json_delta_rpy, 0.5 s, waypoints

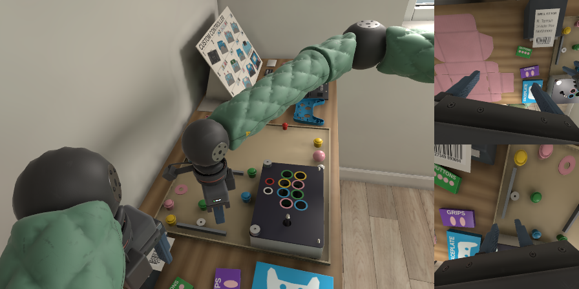R 786 139 890, 0 0 -100, 68 -73 0, 35. L 741 394 1043, 0 0 -100, 0 -100 0, 110. Base. Camera 514 461 1447, 46 -61 -65, -84 -52 -11

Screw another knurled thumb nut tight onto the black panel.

{"right": {"position": {"x": 46.0, "y": 5.8, "z": -16.5}, "rotation": {"roll": -0.1, "pitch": 0.0, "yaw": 51.2}}, "left": {"position": {"x": -0.2, "y": 0.3, "z": -0.1}}, "base": {"forward": 0.4, "left": 0.1, "turn_left": 0.0}}
